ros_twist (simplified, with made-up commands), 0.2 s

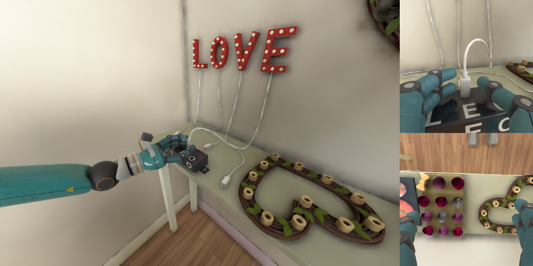R 396 -191 243, 0 0 -100, 0 100 0, 126, tips 0 -75 146, 12 74 147, -12 74 147. L 440 323 63, 96 -29 3, -29 -95 -7, 28, tips 0 23 145, 12 -22 147, -12 -21 146. Base. Head 39 29. Camera 179 57 310, 68 55 -48, 63 -78 0

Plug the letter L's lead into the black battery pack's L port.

right_twist: {linear: {x: 0.000, y: 0.000, z: 0.000}, angular: {x: 0.00, y: 0.00, z: 0.00}}
right_gripper: {position: 0.126}
right_thumb: {thumb_x: 0.000, thumb_y: 0.000, thumb_z: 0.000}
right_index: {index_x: 0.000, index_y: 0.000, index_z: 0.000}
right_middle: {middle_x: 0.000, middle_y: 0.000, middle_z: 0.000}
left_twist: {linear: {x: -0.017, y: 0.008, z: 0.010}, angular: {x: 0.00, y: 0.00, z: 0.00}}
left_gripper: {position: 0.029}
left_thumb: {thumb_x: 0.000, thumb_y: -0.009, thumb_z: -0.001}
left_index: {index_x: 0.000, index_y: 0.008, index_z: 0.000}
left_middle: {middle_x: 0.000, middle_y: 0.000, middle_z: 0.000}
cmd_vel: {linear: {x: 0.000, y: 0.000}, angular: {z: 0.00}}
head: {pan: 0.00, tilt: 0.00}
